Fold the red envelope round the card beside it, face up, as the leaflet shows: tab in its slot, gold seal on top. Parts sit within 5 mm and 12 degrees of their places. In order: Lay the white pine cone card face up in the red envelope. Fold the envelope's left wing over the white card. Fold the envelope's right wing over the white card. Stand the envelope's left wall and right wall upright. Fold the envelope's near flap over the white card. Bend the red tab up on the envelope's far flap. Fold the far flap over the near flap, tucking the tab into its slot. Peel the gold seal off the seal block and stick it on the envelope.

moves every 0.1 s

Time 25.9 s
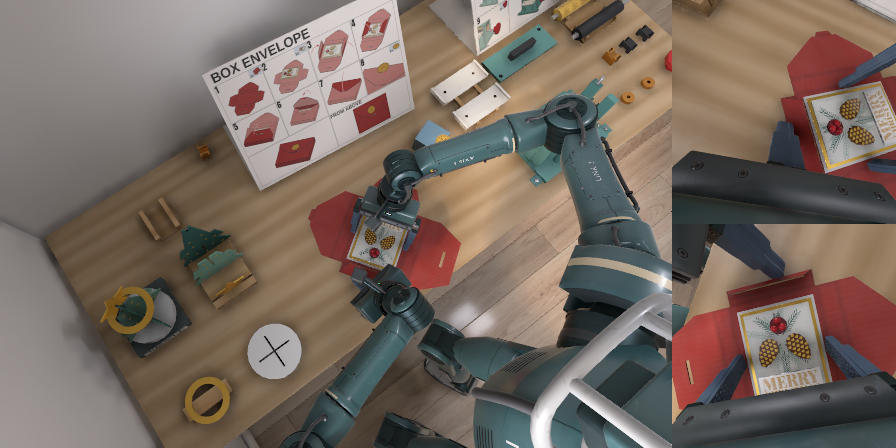C573 R523764323488594468406499535110e602695354 L511761298461583540572500570000e487709216

L500496504
L500493505
L501492507
L502492509
L502494510
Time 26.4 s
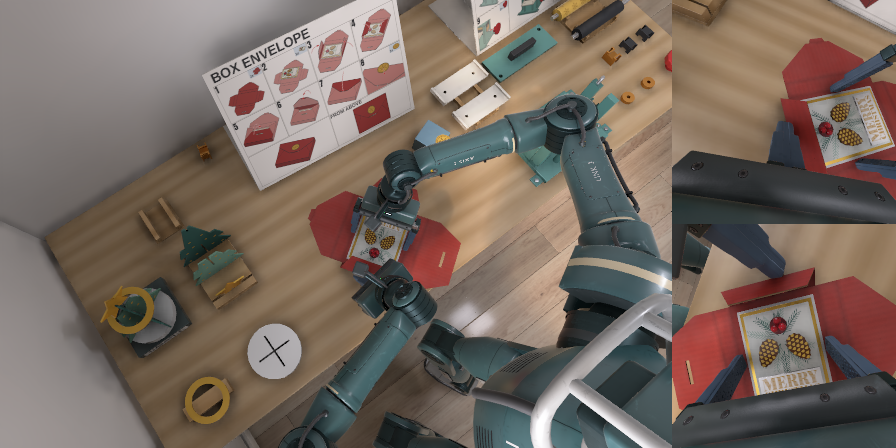C573 R523764323488594469406499535110e602695354 L511758300461583539572500570000e487707218

L503497512
L503499512
L503501512
L503503512
L503504511
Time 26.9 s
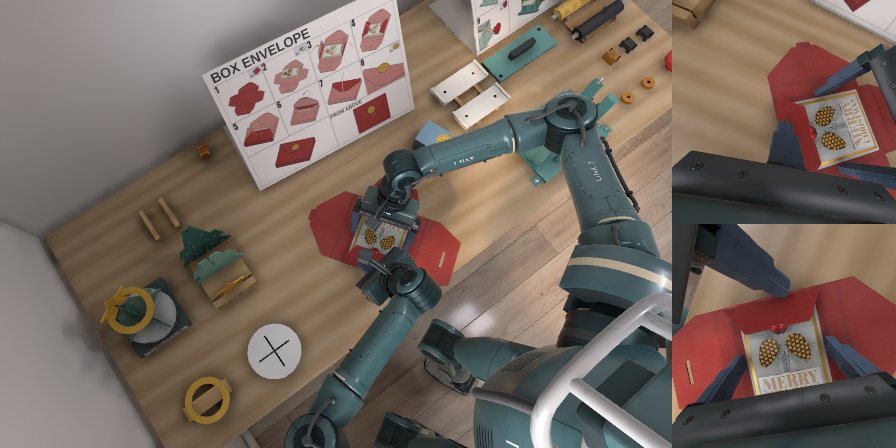C573 R523764323487594468406499535110e602695354 L514757306461583540572500570000e490707223

L502504509
L502505508
L501506505
L500505502
hold
hold
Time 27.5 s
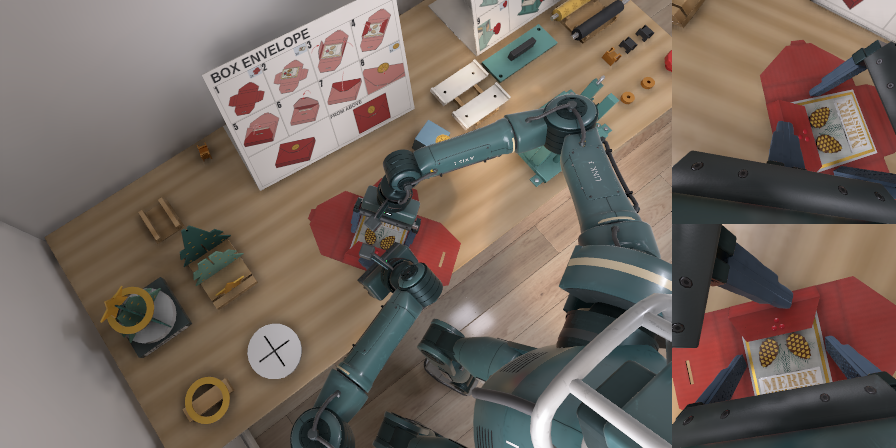C573 R523764323488594468406499535110e602695354 L514759309461583540572500570000e492707225

R502494504
R504482508
R503474509500501500500 L500503501500500500500
R502476508500503501460
R502484510499509501460
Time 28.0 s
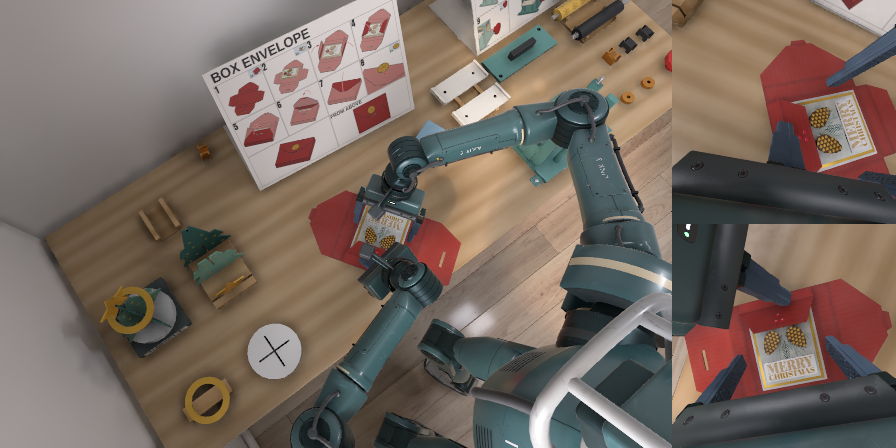C573 R524755327487594469407499537108e605692354 L514759309461583540572500570000e493707225

R502493513498515501460
R502498514498518502460
R502500515499518502460
R503501516499518502460
R503501516498518502460
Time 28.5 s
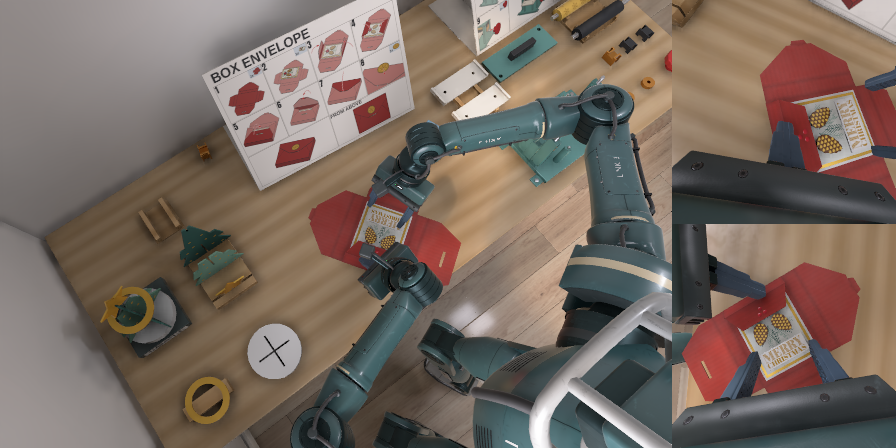C573 R526753334474592473424497565063e614689354 L514759309461583540572500570000e493707225

R503501516498518502460
R503502516499518502460
R503502517499518502460
R503502517499518503465
R503502516498518503500
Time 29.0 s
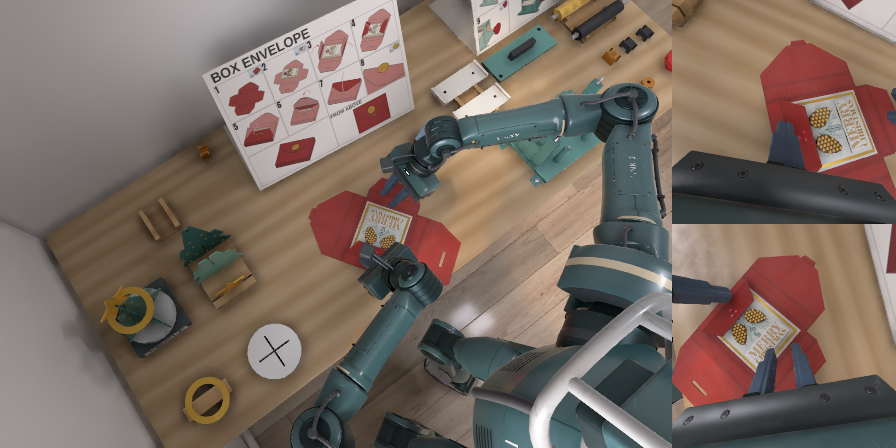C573 R528753343461590482450496587018e622686353 L514759309461583541572500570000e493707225

R503502516498518502500
R503502517499518502500
R504503517499518502500
R504503516499518502500
R503503516499518502500
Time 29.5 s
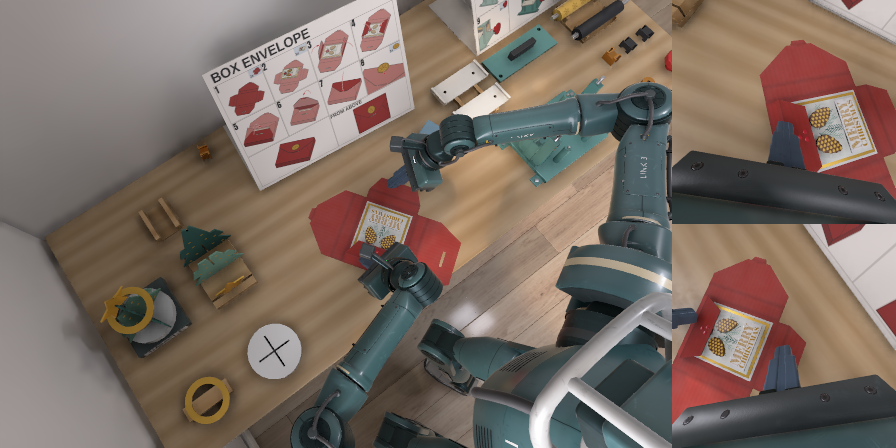C573 R530754352453588494483497599000e628684352 L514759309461583541572500570000e493707225

R503504516498518502500
R504505516498517502500
R504506515499516502500
R503508513499514501500
R502514509499510501500
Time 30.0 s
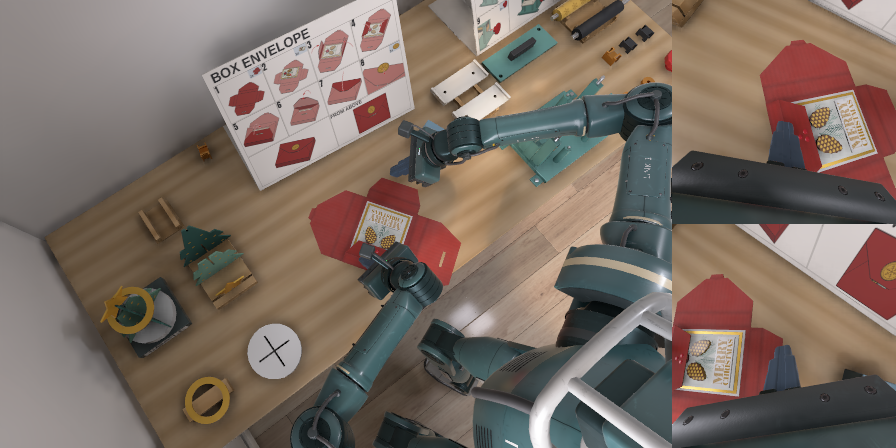C573 R533757360450586507514500599000e630683351 L514759309461583541572500570000e493707225

R501519504500506501500
R501516502
R500509501
R500506500
R500505500
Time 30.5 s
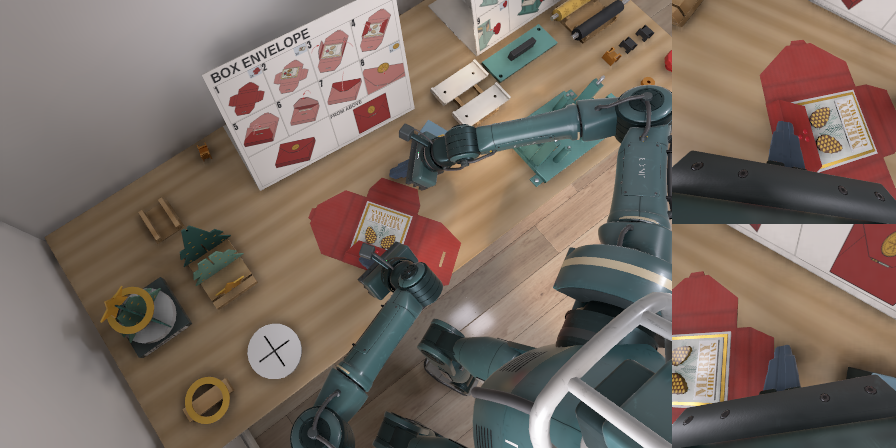C573 R533763361449585510519500598000e629685351 L514759309461583541572500570000e493707225

hold
R500505500
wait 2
R501503497
R502501493499501499500
R502501491
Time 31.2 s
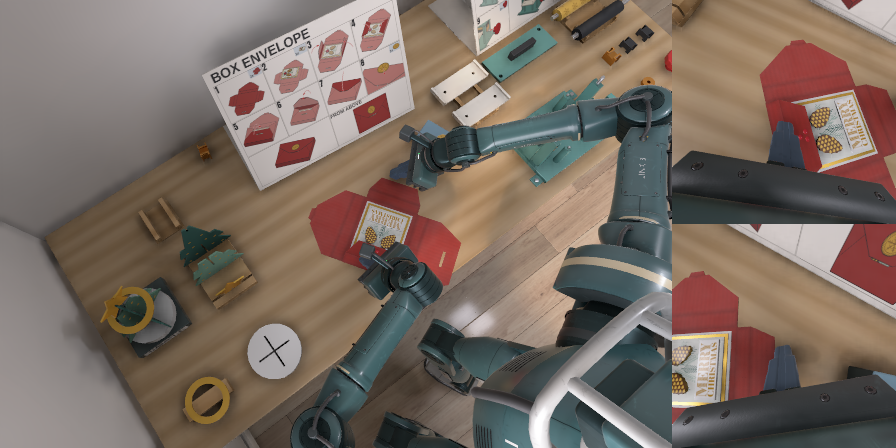C573 R533763360449585511520500598000e629685351 L514759309461583541572500570000e493707225

R500501493
R499498496
R499494496
R498491496 L499502500
R497491494
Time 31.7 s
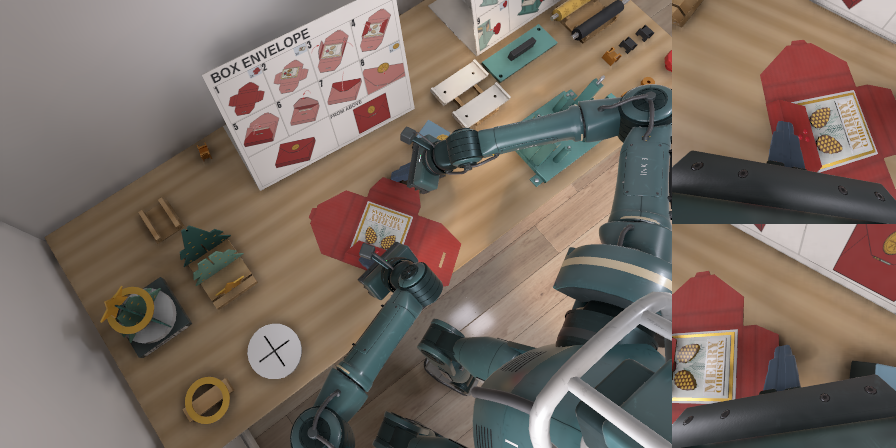C573 R534762359450586511521499598000e630684351 L514759309461583540572500570000e493707225

R496491492
R495491489
R495492486
R494493484
R493496482499499500500
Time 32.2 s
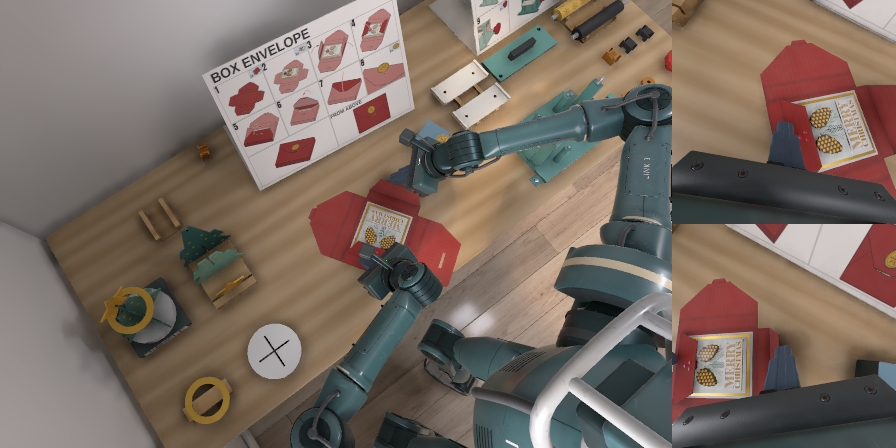C573 R532756354450586511521499598000e630684351 L514759309461583540572500570000e493707225

R493497481e493502502
R493499481e492501503
R494501483
R494502484
R495505485
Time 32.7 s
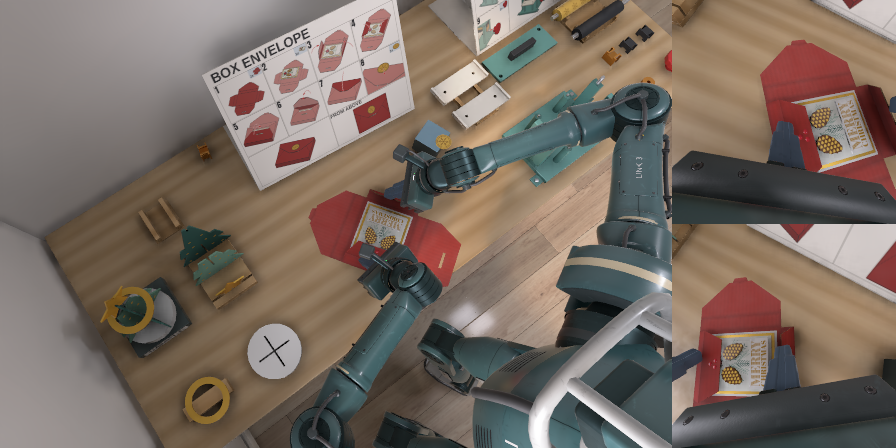C573 R528755345449586510520500598000e626685352 L514759309461583540572500570000e492708225

R497508491
R499510496
R500510502
R501509505
R503502509
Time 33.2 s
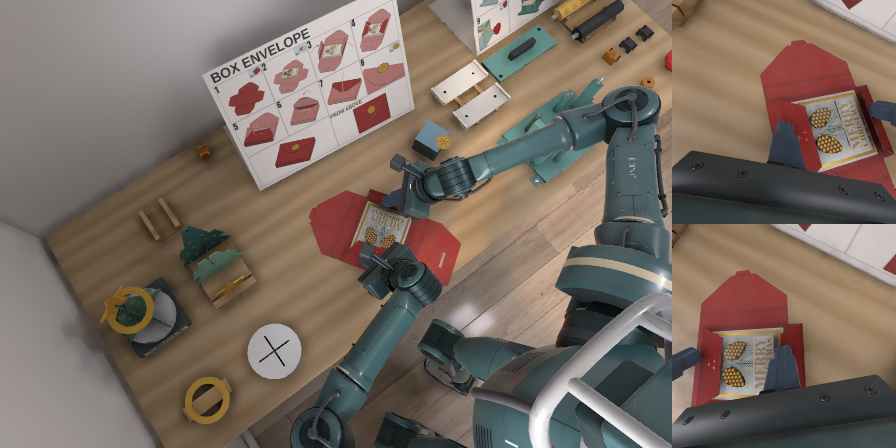C573 R527759343449586510520500598000e624687352 L514759309461583541572500570000e493708225

R504495513
R505495516
R505501516
R505508515
R505513513
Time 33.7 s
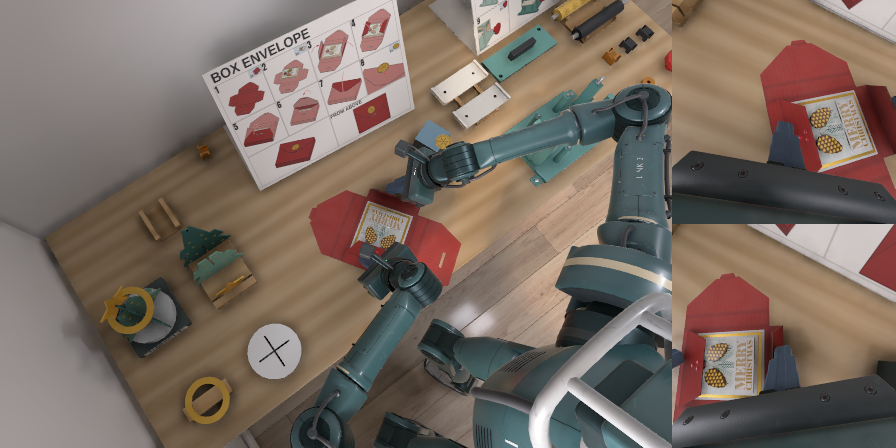C573 R530760351450586510520500598000e627685352 L514759309461583541572500570000e493708225

R502512507
R500508501
hold
R500502500
hold
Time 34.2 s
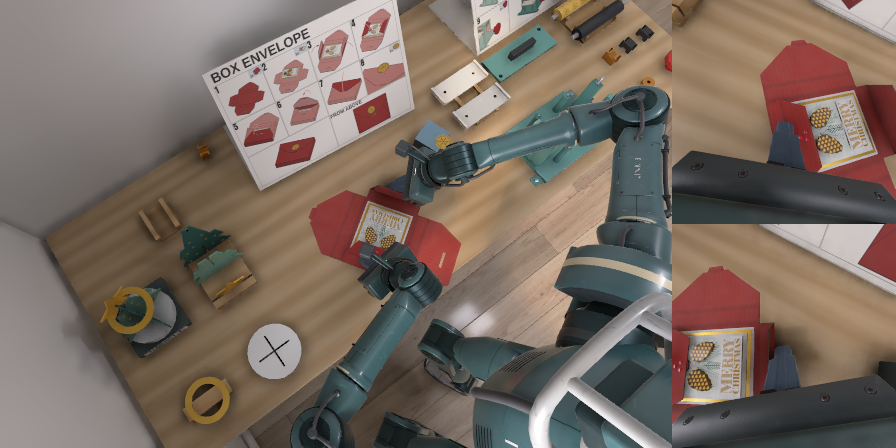C573 R531763352450586510520500598000e627686352 L514759309461583541572500570000e493708225

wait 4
R499501500
hold
hold
R498501497
R497501494500501500500
R497499494
R498496495
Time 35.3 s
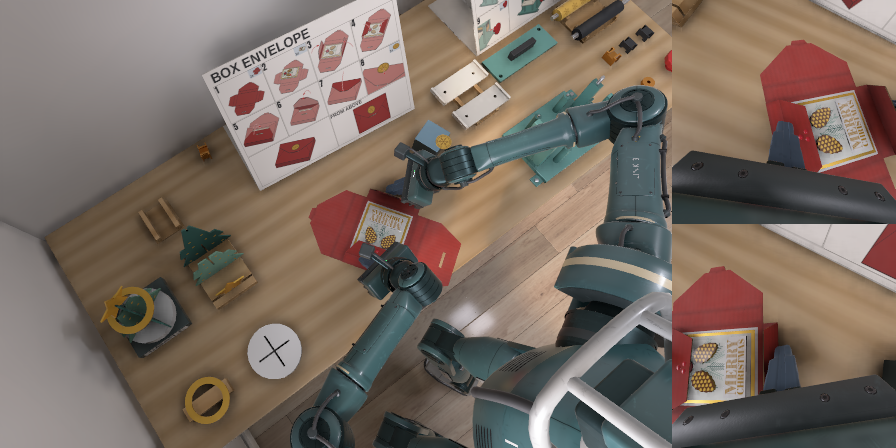C573 R530763351450586511521500598000e626687352 L514759309461583540572500570000e493708225

R498493496
R498492494
R497492492
R497494491
R496496489
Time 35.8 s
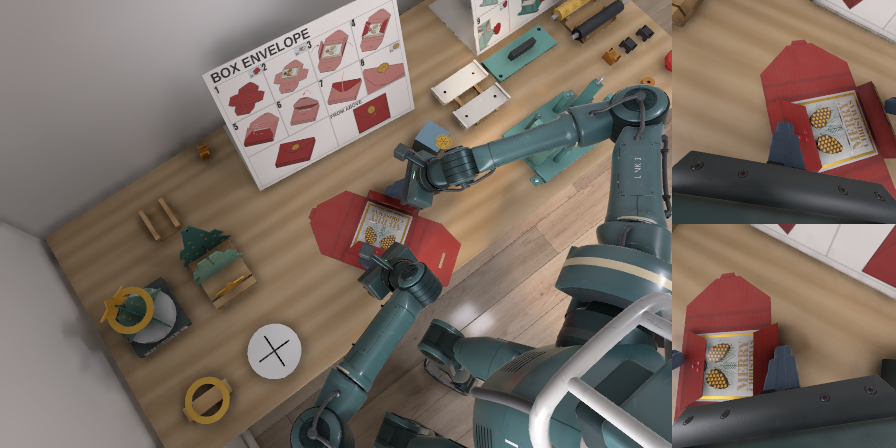C573 R529759348450586512521499598000e626686352 L514759309461583540572500570000e493708225

R495498487
R495501487
R496503488
R496504489
R496504491
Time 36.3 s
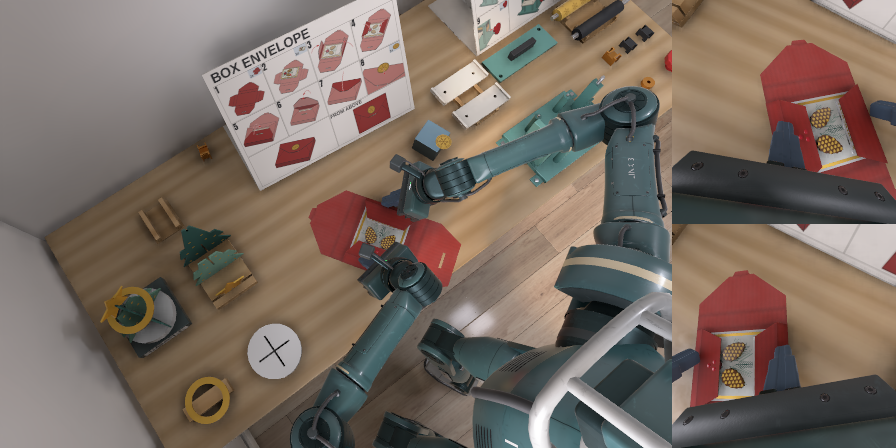C573 R527760342450586511521500598000e624688352 L514759309461583540572500570000e493708225

R497506492
R497507493
R498506494
hold
hold
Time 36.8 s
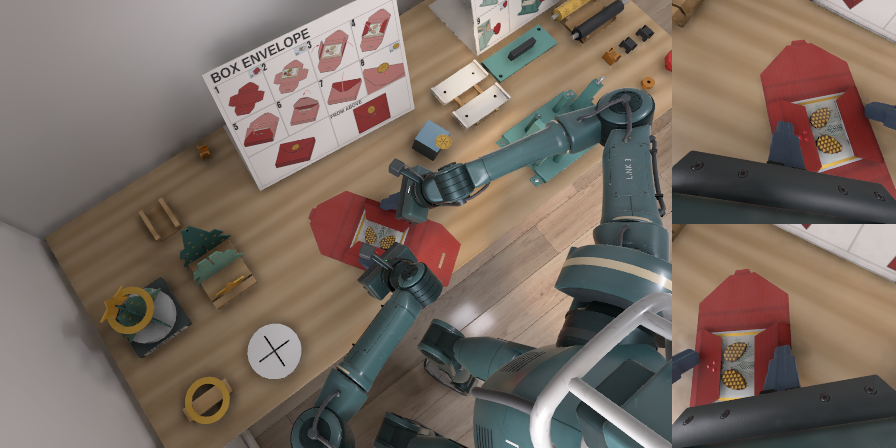C573 R526760341449585512521499598000e622689352 L514759309461583540572500570000e493707225

hold
hold
hold
hold
hold
hold
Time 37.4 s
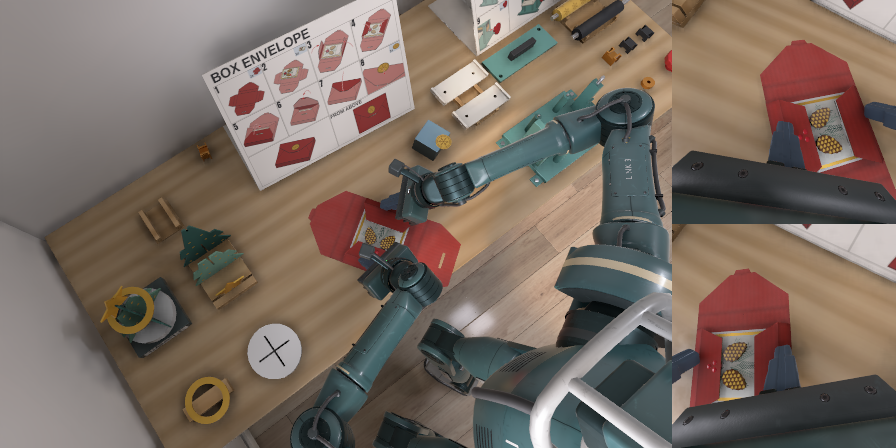C573 R526760341449585512521499598000e622689352 L514759309461583540572500570000e492708225

R498506495
R497507494
hold
hold
hold
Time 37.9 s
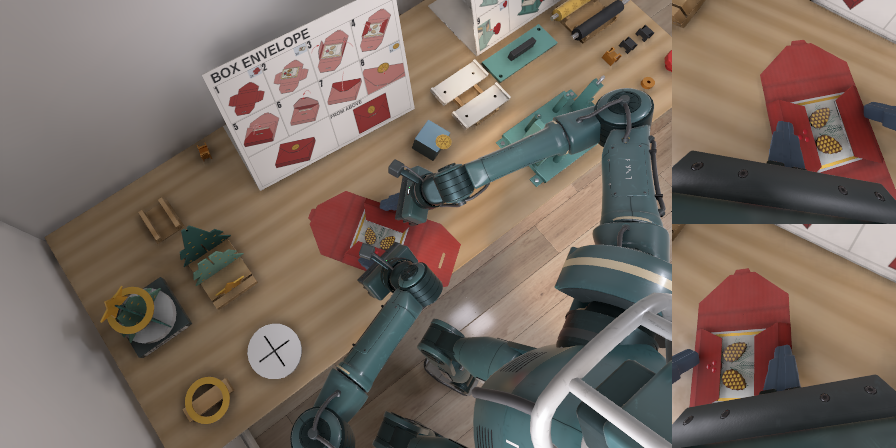C573 R526761341450585512521498598000e622689352 L514759309461583540572500570000e492707225

hold
hold
hold
hold
R498506495 L500502501
R499501497 L499499500
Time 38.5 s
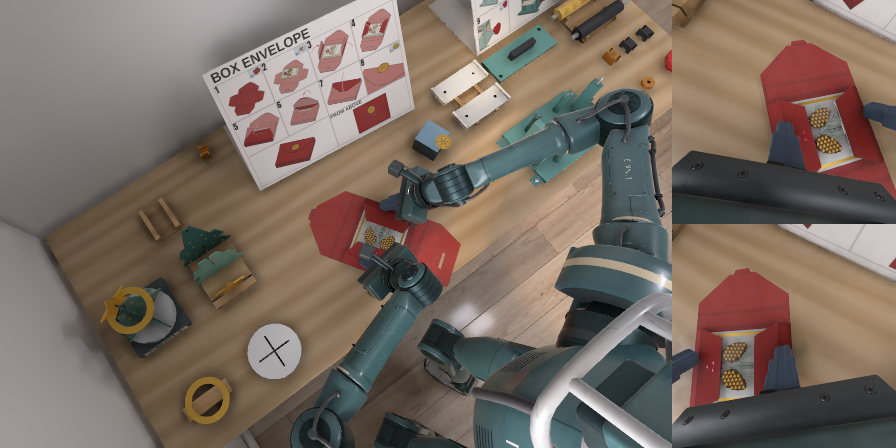C573 R526761341450585512521499598000e622689352 L514759308461583540572500570000e492707225

R500496500 L498495498e496494499
R501494504 L497494495
R502493508 L497494492
R503497510 L497497491
R504500510 L496500491
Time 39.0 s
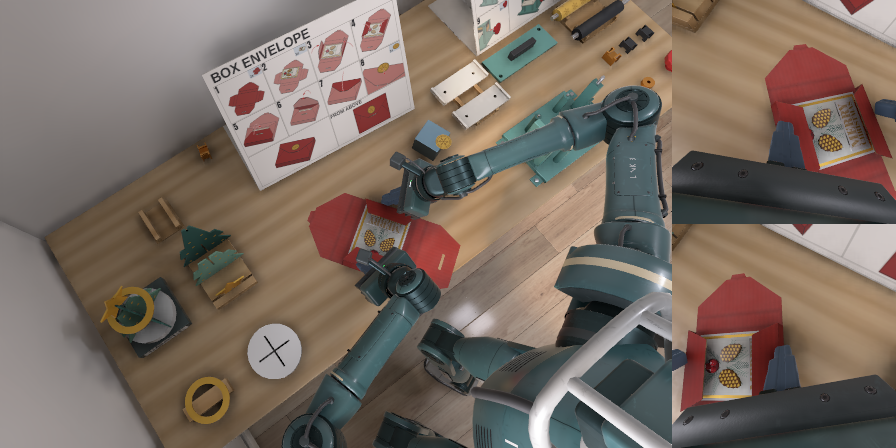C573 R527758343449586510521500598000e624687352 L513756306461583541572500570000e490706223

R504501509 L496501491
R503500508 L496500492
R499488509 L493490493
R495476510500498500500 L492478495500501500500
R490479504500494502500 L504479500501505500500
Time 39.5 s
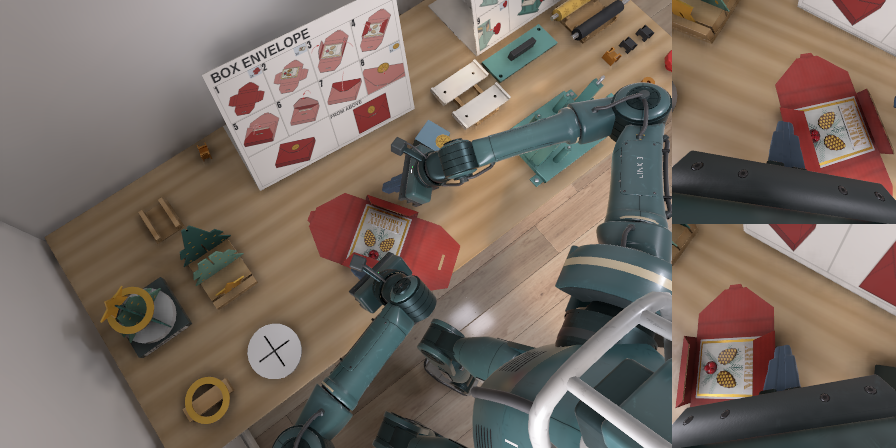C573 R527753348449586510520500598000e626685352 L510751302461583541572500569000e486703219

R485489498499490503500 L519489503501509501500
R481496495499486504500 L530496506501513501500
R479499493499484504500 L535500507502516500500
R478501492498484505500 L538502507502517500500
R478501492498483505500 L539502507502517501500
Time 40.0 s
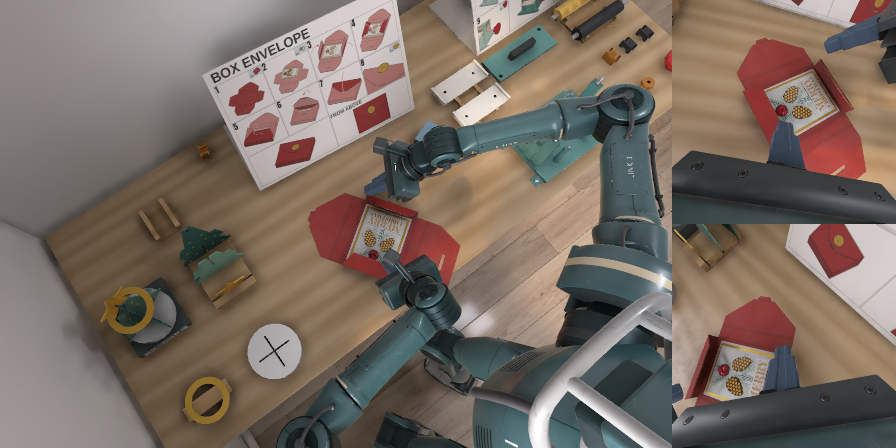C573 R516750346443582492491503600000e621687353 L528749304474581553589499546000e488703222

R479502492498483504500e482504503 L539502507502516501500
R479502492498483505500e480506502 L540503507502517501500
R479502493499483505500 L539503506502517500500
R480503493499483505500 L539503506502517500500
R479502493499484505500 L538503506502517500500
